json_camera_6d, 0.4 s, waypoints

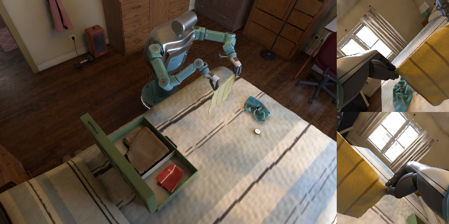R 345 -174 1552, 24 78 57, 72 25 -65, 0, tips 16 33 124, 25 44 124, 5 46 125. L 528 -292 1661, 13 85 51, -47 -40 79, 0, tips 15 -43 125, 21 -53 126, 5 -43 123. Base. Camera 1409, 7 -61 -79
{"right": {"position": [0.345, -0.174, 1.552], "rotation": [0.651, -0.569, 0.503, 0.720, 0.254, -0.646], "gripper": 0.000, "thumb": [0.016, 0.033, 0.124], "index": [0.025, 0.044, 0.124], "middle": [0.005, 0.046, 0.125]}, "left": {"position": [0.528, -0.292, 1.661], "rotation": [-0.873, 0.345, -0.344, -0.469, -0.402, 0.786], "gripper": 0.000, "thumb": [0.015, -0.043, 0.125], "index": [0.021, -0.053, 0.126], "middle": [0.005, -0.043, 0.123]}, "base": [0.000, 0.000, 0.000]}

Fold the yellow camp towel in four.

{"right": {"position": [0.358, -0.158, 1.545], "rotation": [0.651, -0.569, 0.502, 0.720, 0.254, -0.646], "gripper": 0.000, "thumb": [0.017, 0.051, 0.118], "index": [0.019, 0.035, 0.119], "middle": [0.005, 0.041, 0.122]}, "left": {"position": [0.542, -0.276, 1.654], "rotation": [-0.873, 0.345, -0.344, -0.469, -0.402, 0.787], "gripper": 0.000, "thumb": [0.017, -0.064, 0.117], "index": [0.020, -0.038, 0.121], "middle": [0.005, -0.040, 0.122]}, "base": [0.000, 0.000, 0.000]}
